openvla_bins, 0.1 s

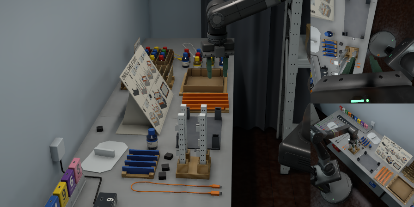R 222 -106 1635, 5 90 43, 99 -9 6, 44. Base. Camera 936, -5 -91 -42

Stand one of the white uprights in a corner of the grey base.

117 140 118 129 139 132 103 128 128 128
